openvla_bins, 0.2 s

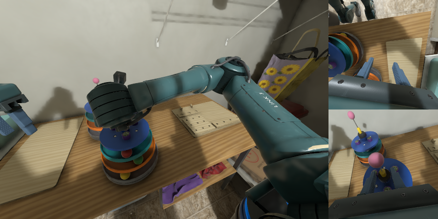R -144 25 378, -29 15 95, 93 -20 32, 40. L -392 54 293, 0 84 54, -100 1 -1, 54. Base. Camera 463, 0 -84 -54

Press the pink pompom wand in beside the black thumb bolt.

143 130 115 123 129 126 94 128 128 128 128 128 128 124 128 128 128
